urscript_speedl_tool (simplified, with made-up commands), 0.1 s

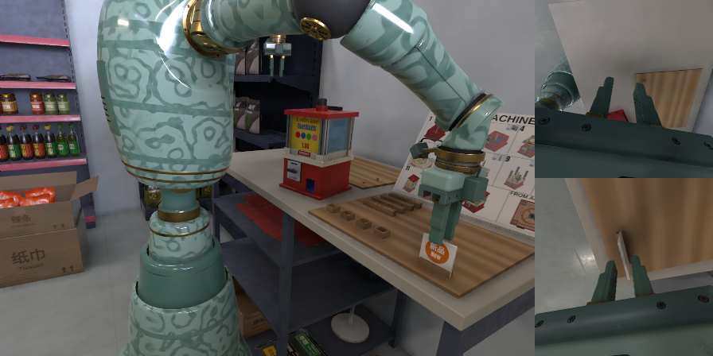R 313 243 488, 0 100 0, 86 0 50, 22. L 37 -44 1394, 0 100 0, 98 0 18, 30. Base. Camera 1143, 1 29 96, 100 -3 0

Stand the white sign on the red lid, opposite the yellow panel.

right: speedl(in_tool([0.003, 0.000, 0.048, 0.02, 0.01, 0.00]), a=5)
right: rq_move(205)
left: speedl(in_tool([0.000, 0.000, 0.000, 0.00, 0.00, 0.00]), a=5)
left: rq_move(186)
set_base([0.000, 0.000, 0.00])
